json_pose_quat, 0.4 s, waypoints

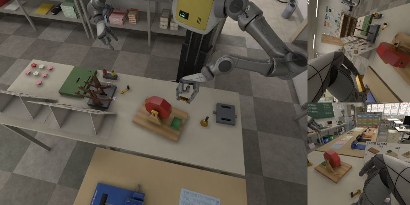R 474 -340 328, -24 52 -82, 91 42 0, 51, tips 11 5 134, 16 97 135, 7 47 80, -11 43 71. L 606 255 366, 57 15 -80, -24 97 1, 23, tips 14 -24 134, 17 -78 135, 7 -48 68, -11 -46 60. Camera 1058 410 1039, -44 -32 -84, -60 80 0
{"right": {"position": [0.474, -0.340, 0.328], "rotation": [0.255, -0.513, -0.804, -0.161], "gripper": 0.051, "thumb": [0.011, 0.005, 0.134], "index": [0.016, 0.097, 0.135], "middle": [0.007, 0.047, 0.080], "ring": [-0.011, 0.043, 0.071]}, "left": {"position": [0.606, 0.255, 0.366], "rotation": [0.310, -0.114, 0.943, 0.041], "gripper": 0.023, "thumb": [0.014, -0.024, 0.134], "index": [0.017, -0.078, 0.135], "middle": [0.007, -0.048, 0.068], "ring": [-0.011, -0.046, 0.060]}}

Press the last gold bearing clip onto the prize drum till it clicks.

{"left": {"position": [0.568, 0.146, 0.327], "rotation": [0.308, -0.098, 0.946, 0.031], "gripper": 0.008, "thumb": [0.018, -0.066, 0.118], "index": [0.024, -0.033, 0.115], "ring": [-0.011, -0.045, 0.061]}}
